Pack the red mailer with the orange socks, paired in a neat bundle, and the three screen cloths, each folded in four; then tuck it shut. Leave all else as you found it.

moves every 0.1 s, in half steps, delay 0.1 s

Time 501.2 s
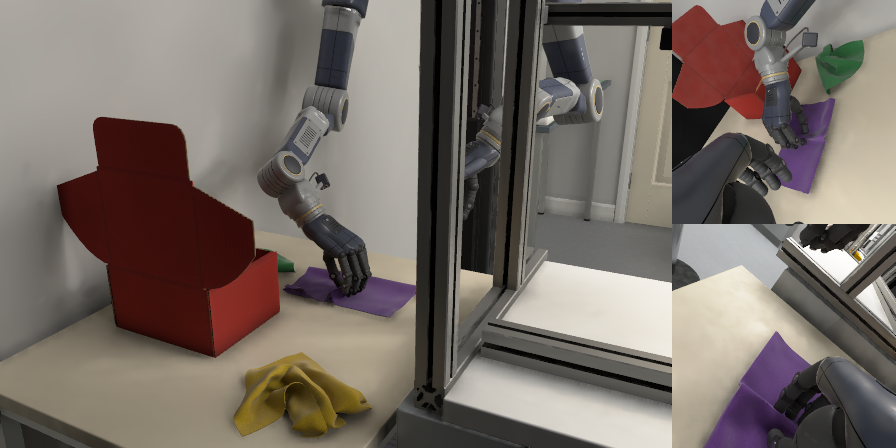C520 R502634537504600499588496453015t516535622i521564624m504566624r487564622l472567609e493566618 L550602543491600498596509526040t515480624i521426625m504425625r487425622l472423609e626564609

hold
Rt500502500i500498500m500498500r500499500l501498500
R501498502499500498500t500502500r500498500
R501498502498500497500t500503500i500498500m500498500l500498500
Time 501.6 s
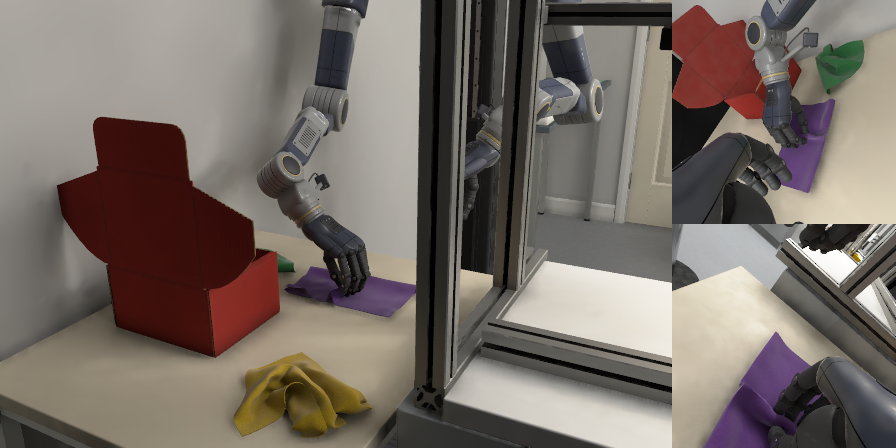C520 R503634537505600498588495453010t516537622i521561624m504564624r487562622l472563609e493566618 L550602543491600498596509526040t515480624i521426625m504425625r487425622l472423609e626564609

Ri500498500r500498500
R499500503499500498500t500503499i500497500m500498500r500498500l500498500
R499500503499500498500t500503499m500498500r500498500l500498500
Ri500496499m500498500r500498500
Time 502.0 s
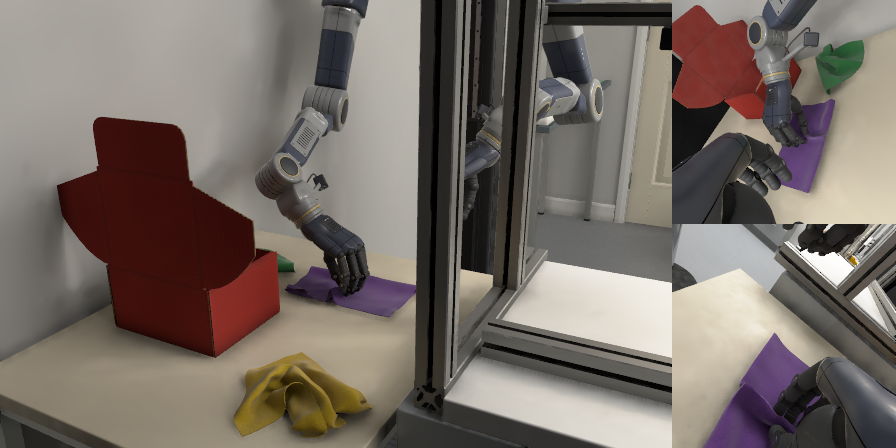C520 R502634537507600497588493453007t515539622i521561625m504562624r487559622l472561609e493566618 L550602543491600498596509526040t515480624i521426625m504425625r487425622l472423609e626564609

Rt501503499l500499500
Rt501504499r500499500l500499500
Rm500499500
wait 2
Ri500496499r500499500l500499500
R501496502
